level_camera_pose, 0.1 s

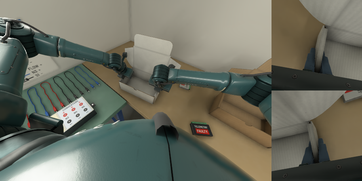R 150 424 356, 25 88 40, 86 -1 -52, 10. L -48 430 465, 25 86 44, 87 1 -50, 10. Base. Head 14 52. Camera 459, 0 78 62, 100 0 0
R538606339525588540586499448010 L488608366525586544587501450010 B500500500 E500500

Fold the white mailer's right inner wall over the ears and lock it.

R538610339531586540584494447024 L488608366526585545586501449009
